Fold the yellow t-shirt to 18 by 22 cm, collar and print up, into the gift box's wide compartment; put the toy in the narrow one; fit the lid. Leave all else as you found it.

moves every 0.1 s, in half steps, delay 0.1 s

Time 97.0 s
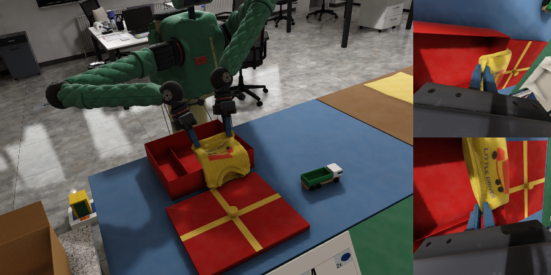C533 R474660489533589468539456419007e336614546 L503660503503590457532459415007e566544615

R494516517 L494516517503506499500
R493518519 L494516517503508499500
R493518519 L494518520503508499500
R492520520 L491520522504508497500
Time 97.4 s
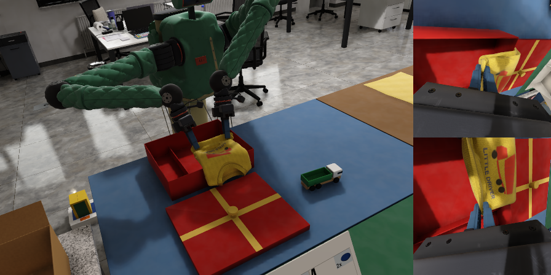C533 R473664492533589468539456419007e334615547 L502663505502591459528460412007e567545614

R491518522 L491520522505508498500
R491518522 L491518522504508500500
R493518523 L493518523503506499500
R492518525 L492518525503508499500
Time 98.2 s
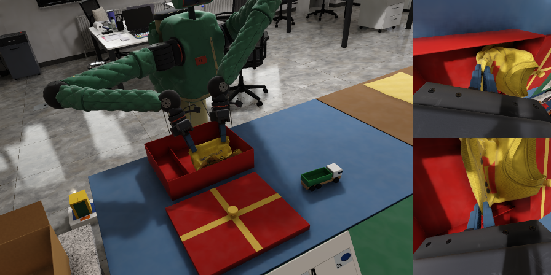C533 R468673501533589469539457419007e329617553 L498673515500594465517465408007e567548612

R488512528504500502500 L489514530503508499500
R488512528504500502500 L489514530503508499500
R488510528504500502500 L488510528
R488508528504500502500 L488510528
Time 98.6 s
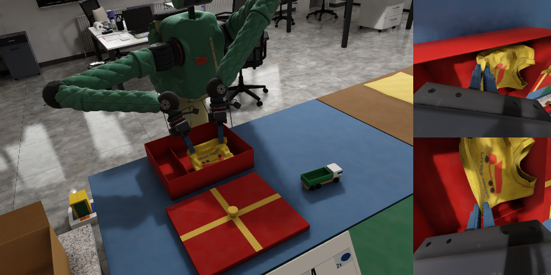C533 R466676505532590471540459418007e327618555 L496676519498594466512467406007e567548612

R489506526 L489508526
R490504524502500501500 L490504524
R490504524504500502500 L492504525
R492502525 L492504525
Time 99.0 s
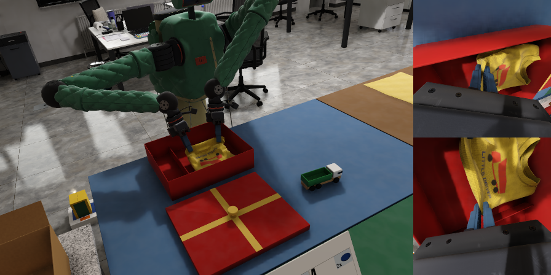C533 R464678510531591473540461417007e325618557 L493678524498594467511467406007e565547613

R491502522501500503500 L493502523
R492502520501500503500 L491500522
R493500519504500502500 L492500520
R493500519 L493500519
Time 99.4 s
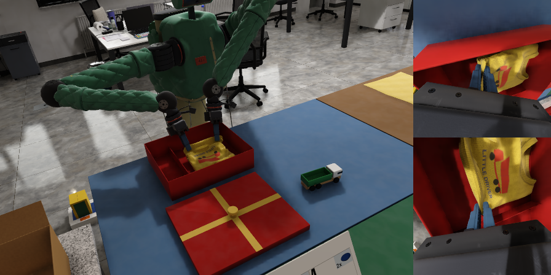C533 R462680514530592474541463416007e324618559 L491679528498594467512467406007e563545613

R493500519 L494500517
R494500517 L494500517
R494498515502500501500 L494500517
R494498515 L494498515
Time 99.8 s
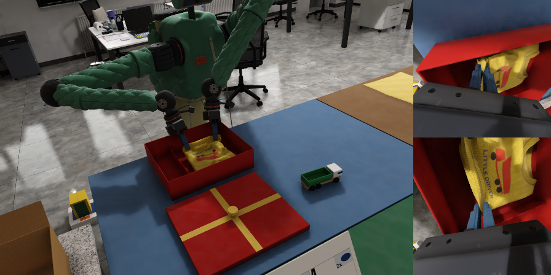C533 R460680518530592475541464416007e322618560 L490680531498594467511467406007e562544613

R495498513502500501500 L495498513
R496498512 L495498513
R496496512 L496498512
R497496510 L497498510
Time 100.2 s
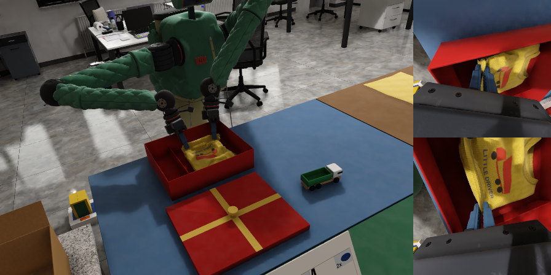C533 R459680520529593476541466415007e321618562 L489680534498594467512467406007e561543614

hold
L500496504
hold
hold
hold
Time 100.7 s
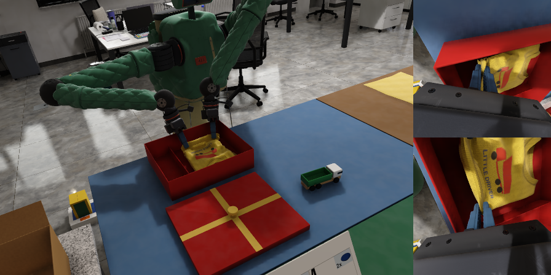C533 R459680521529593476541466415007e321618562 L488680535498594467512467406007e561542614

hold
L501498503
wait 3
R501498503500500500505 L501496503500500500505
hold
R501496503500500500508 L503496504500500500508
hold
R501494503499500502507 L501496503500500500507
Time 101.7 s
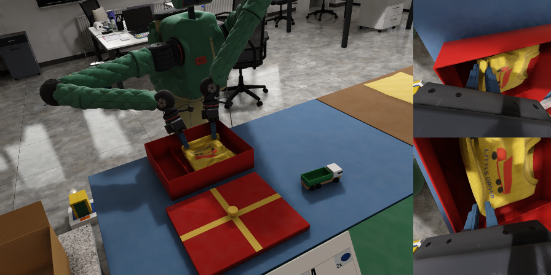C533 R459681521529593477541466415015e321618562 L489680535498594467512467406015e561542614

hold
R500494504500500500500
L500496504
R501496503500500500504 L500494504500500500504
